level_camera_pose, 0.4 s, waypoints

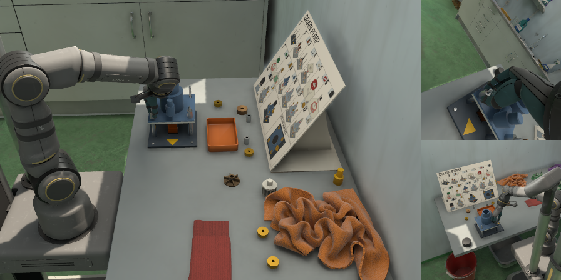R -167 715 999, -2 100 3, -37 -4 93, 10, tips 13 27 104, 19 52 106, 3 47 104. Base. Camera 809, -1 63 77, 100 1 0
R458679500498600503463496593010t500500500i500500500m500500500 B500500500

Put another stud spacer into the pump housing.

R459664500498600503463496593023t500494500i500506500m500509501
